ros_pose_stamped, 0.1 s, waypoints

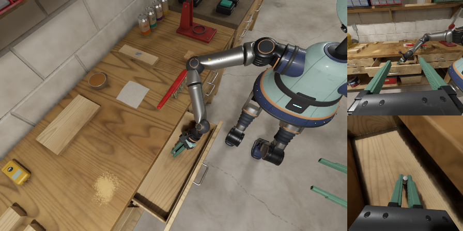R 552 -407 768, 61 -36 -71, -51 -86 -1, 11. L 467 65 1103, -4 -99 -16, -100 3 4, 80. Camera 740 -240 1664, -38 -28 -88, -50 86 -6
right_pose: {position: {x: 0.5520, y: -0.4072, z: 0.7685}, orientation: {x: 0.892, y: -0.247, z: 0.367, w: 0.098}}
right_gripper: {position: 0.0108}
left_pose: {position: {x: 0.4671, y: 0.0648, z: 1.1031}, orientation: {x: 0.540, y: -0.539, z: 0.439, w: 0.475}}
left_gripper: {position: 0.0800}

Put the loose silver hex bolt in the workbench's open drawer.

right_pose: {position: {x: 0.5514, y: -0.4074, z: 0.7689}, orientation: {x: 0.891, y: -0.247, z: 0.367, w: 0.098}}
right_gripper: {position: 0.0338}
left_pose: {position: {x: 0.4671, y: 0.0649, z: 1.1031}, orientation: {x: 0.540, y: -0.539, z: 0.439, w: 0.474}}
